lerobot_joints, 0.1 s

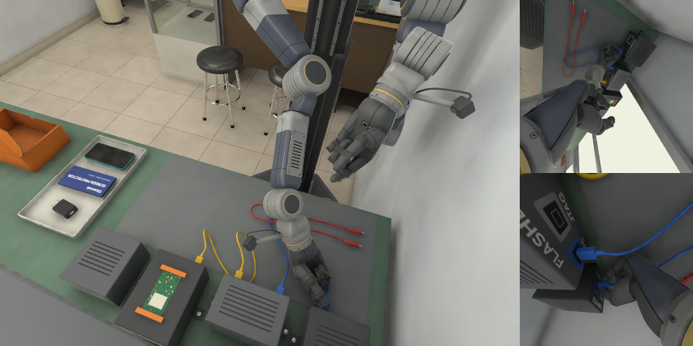R joints -56 54 92 39 -9 -37 112, 599 179 43, 70 70 -10, -20 6 -98, 1, tips 9 38 123, 17 62 127, 7 45 63, -10 43 56, -22 42 51. L joints 6 17 -10 132 20 -101 171, 471 121 337, 89 -45 -7, 7 -3 100, 8, tips 15 -30 124, 16 -64 125, 6 -44 74, -10 -41 66, -21 -40 59. Torso joints 653. Base. Camera 801 85 706, -59 -18 -78, -33 94 3
{"right_j1.pos": -56.5, "right_j2.pos": 53.7, "right_j3.pos": 91.6, "right_j4.pos": 38.9, "right_j5.pos": -9.4, "right_j6.pos": -36.8, "right_j7.pos": 111.8, "right_grip.pos": 1, "right_thumb_x.pos": 9.3, "right_thumb_y.pos": 37.7, "right_thumb_z.pos": 122.7, "right_index_x.pos": 16.7, "right_index_y.pos": 61.5, "right_index_z.pos": 126.9, "right_middle_x.pos": 6.6, "right_middle_y.pos": 45.0, "right_middle_z.pos": 62.7, "right_ring_x.pos": -10.5, "right_ring_y.pos": 42.7, "right_ring_z.pos": 55.7, "right_little_x.pos": -21.9, "right_little_y.pos": 41.7, "right_little_z.pos": 51.1, "left_j1.pos": 5.5, "left_j2.pos": 17.4, "left_j3.pos": -10.0, "left_j4.pos": 132.2, "left_j5.pos": 19.5, "left_j6.pos": -101.4, "left_j7.pos": 170.9, "left_grip.pos": 9, "left_thumb_x.pos": 14.6, "left_thumb_y.pos": -30.5, "left_thumb_z.pos": 124.1, "left_index_x.pos": 15.5, "left_index_y.pos": -63.7, "left_index_z.pos": 125.3, "left_middle_x.pos": 5.8, "left_middle_y.pos": -43.7, "left_middle_z.pos": 74.1, "left_ring_x.pos": -10.3, "left_ring_y.pos": -40.5, "left_ring_z.pos": 66.4, "left_little_x.pos": -21.3, "left_little_y.pos": -39.6, "left_little_z.pos": 59.1, "t1.pos": 653.1, "forward.pos": 0.0, "left.pos": 0.0, "turn_left.pos": 0.0}

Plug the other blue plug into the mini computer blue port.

{"right_j1.pos": -59.3, "right_j2.pos": 53.0, "right_j3.pos": 92.4, "right_j4.pos": 41.7, "right_j5.pos": -7.9, "right_j6.pos": -37.3, "right_j7.pos": 111.5, "right_grip.pos": 7, "right_thumb_x.pos": 12.7, "right_thumb_y.pos": 32.7, "right_thumb_z.pos": 123.6, "right_index_x.pos": 15.4, "right_index_y.pos": 64.2, "right_index_z.pos": 126.0, "right_middle_x.pos": 6.6, "right_middle_y.pos": 44.0, "right_middle_z.pos": 67.2, "right_ring_x.pos": -10.5, "right_ring_y.pos": 41.7, "right_ring_z.pos": 59.2, "right_little_x.pos": -20.9, "right_little_y.pos": 39.2, "right_little_z.pos": 53.6, "left_j1.pos": 5.5, "left_j2.pos": 17.4, "left_j3.pos": -10.0, "left_j4.pos": 132.3, "left_j5.pos": 19.5, "left_j6.pos": -101.5, "left_j7.pos": 170.9, "left_grip.pos": 9, "left_thumb_x.pos": 14.7, "left_thumb_y.pos": -30.4, "left_thumb_z.pos": 124.1, "left_index_x.pos": 15.4, "left_index_y.pos": -63.3, "left_index_z.pos": 125.2, "left_middle_x.pos": 5.7, "left_middle_y.pos": -43.8, "left_middle_z.pos": 74.2, "left_ring_x.pos": -10.3, "left_ring_y.pos": -40.5, "left_ring_z.pos": 66.5, "left_little_x.pos": -21.0, "left_little_y.pos": -39.6, "left_little_z.pos": 59.1, "t1.pos": 653.1, "forward.pos": 0.0, "left.pos": 0.0, "turn_left.pos": 0.0}
